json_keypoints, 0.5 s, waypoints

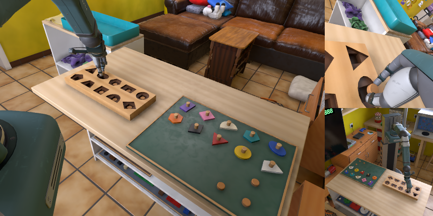R 747 -123 60, 0 0 -100, 98 -19 0, 9, tips 15 29 124, 15 63 126, 7 44 71. Base. Camera -133 -208 559, 74 -18 -64, -20 -98 5
{"arm": {"points": [747.5, -122.9, 180.2, 732.8, -120.3, 60.3, 761.4, -125.9, 60.2], "thumb": [15.2, 29.0, 124.4], "index": [15.2, 62.5, 125.7], "middle": [6.6, 43.8, 71.0]}, "base": [0.0, 0.0, 0.000]}

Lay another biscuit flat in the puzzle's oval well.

{"arm": {"points": [747.9, -122.5, 174.0, 735.8, -120.4, 54.0, 760.2, -125.3, 54.0], "thumb": [15.3, 31.7, 123.8], "index": [15.2, 60.1, 125.0], "middle": [6.5, 43.5, 72.0]}}
